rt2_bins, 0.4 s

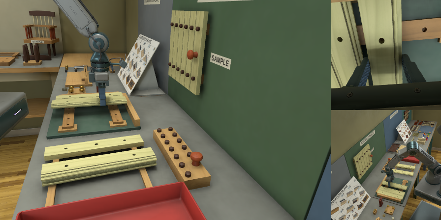R 438 249 875, 0 0 -100, 22 -98 0, 55. Base. Camera 581 -661 1212, 11 92 -38, 99 -10 5

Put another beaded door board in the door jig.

0 129 128 113 128 128 128 167 128 128 128
